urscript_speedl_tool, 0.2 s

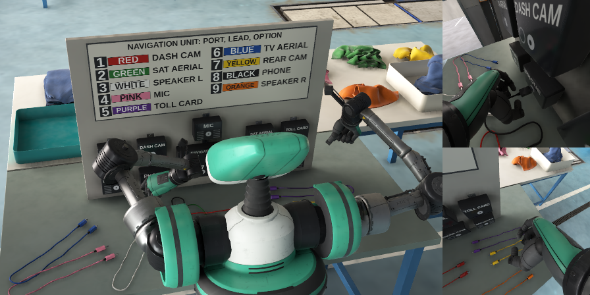R 387 1009 1495, -42 91 0, 56 26 79, 12, tips 17 28 106, 18 66 107, 6 43 75, -10 40 66, -21 39 60. L -185 1208 1471, -12 90 41, 98 3 20, 13, tips 17 -27 107, 17 -67 108, 6 -43 73, -10 -40 65, -22 -39 58. Base. Camera 1272, 2 57 82, 100 -3 0

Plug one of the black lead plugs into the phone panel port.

speedl(in_tool([0.000, 0.000, 0.000, 0.00, 0.00, 0.00]), a=5) # right
rq_move(223) # right
set_thumb([0.000, 0.000, 0.000]) # right
set_index([0.000, 0.000, 0.000]) # right
set_middle([0.000, 0.000, 0.000]) # right
set_ring([0.000, 0.000, 0.000]) # right
set_little([0.000, 0.000, 0.000]) # right
speedl(in_tool([-0.007, -0.002, -0.004, 0.00, 0.03, 0.00]), a=5) # left
rq_move(222) # left
set_thumb([0.000, 0.000, 0.000]) # left
set_index([0.000, 0.000, 0.000]) # left
set_middle([0.000, 0.000, 0.007]) # left
set_ring([0.000, 0.000, 0.000]) # left
set_little([-0.002, 0.002, 0.010]) # left
set_base([0.000, 0.000, 0.00])
